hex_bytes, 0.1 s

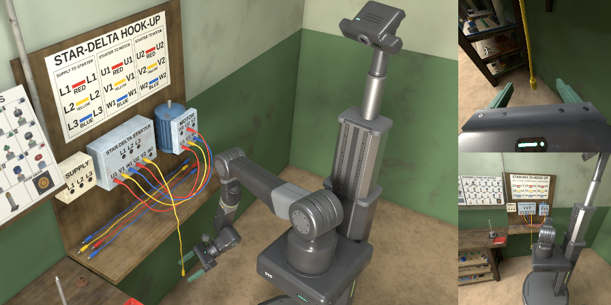R -172 1433 1221, -81 42 -41, -45 0 89, 90. Base. Camera 1903, 0 57 82, 100 0 0

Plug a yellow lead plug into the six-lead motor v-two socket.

80B80081E8008008008AF800800800
